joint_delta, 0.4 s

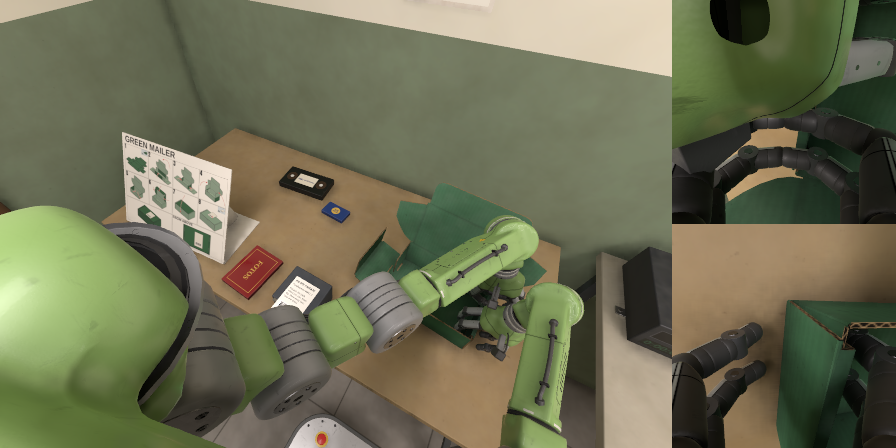R joints -1 -8 49 58 56 -122 -45, 499 -127 26, 0 24 -97, 0 97 24, 45, tips 18 -24 146, 18 36 147, -18 36 147, -18 -24 147. L joints -29 31 32 32 44 -102 -31, 577 -142 83, 5 -26 -96, 4 96 -26, 0, tips 18 5 128, 18 -4 129, -18 -5 130, -18 4 130. Torso joints 718. Base. Camera 91 40 781, 56 33 -77, 51 -86 0

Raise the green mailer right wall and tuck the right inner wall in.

R501509497493500500498499t500500500i500500500m500500499r500499499 L503499479497499525480500t500485490i500527479m500527477r500474478 T499 B500500500
